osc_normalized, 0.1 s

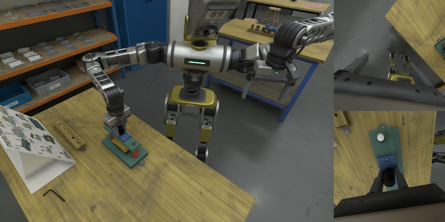R 394 -301 135, 0 0 -100, -88 48 0, 31. L 354 238 389, 0 0 -100, 0 -100 0, 110. Base. Camera 916 4 776, -73 -13 -67, -19 98 1

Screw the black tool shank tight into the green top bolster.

[0.000, 0.000, 0.000, 0.000, 0.000, -0.328, 1.00, 0.000, 0.000, 0.000, 0.000, 0.000, 0.000, -1.00, 0.000, 0.000, 0.000]
